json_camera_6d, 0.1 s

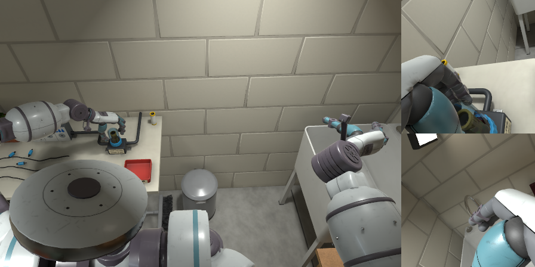R 452 -26 869, 8 -42 90, 99 15 -2, 119, tips 21 -14 152, 30 130 154, 6 130 155. L -430 5 1437, 0 66 75, -79 47 -41, 58, tips 22 -19 153, 30 -97 155, 6 -97 154. Base. Camera 1205, 0 -66 -75
{"right": {"position": [0.452, -0.026, 0.869], "rotation": [0.132, -0.895, -0.427, 0.988, 0.154, -0.017], "gripper": 0.119, "thumb": [0.021, -0.014, 0.152], "index": [0.030, 0.130, 0.154], "middle": [0.006, 0.130, 0.155]}, "left": {"position": [-0.430, 0.005, 1.437], "rotation": [0.619, 0.589, -0.519, -0.785, 0.465, -0.408], "gripper": 0.058, "thumb": [0.022, -0.019, 0.153], "index": [0.030, -0.097, 0.155], "middle": [0.006, -0.097, 0.154]}, "base": [0.000, 0.000, 0.000]}

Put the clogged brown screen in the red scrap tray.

{"right": {"position": [0.453, -0.026, 0.869], "rotation": [0.132, -0.894, -0.427, 0.988, 0.155, -0.017], "gripper": 0.119, "thumb": [0.021, -0.014, 0.152], "index": [0.030, 0.130, 0.154], "middle": [0.006, 0.130, 0.155]}, "left": {"position": [-0.429, 0.005, 1.437], "rotation": [0.398, 0.689, -0.606, -0.917, 0.299, -0.263], "gripper": 0.058, "thumb": [0.022, -0.018, 0.153], "index": [0.030, -0.097, 0.155], "middle": [0.006, -0.097, 0.154]}, "base": [0.000, 0.000, 0.000]}
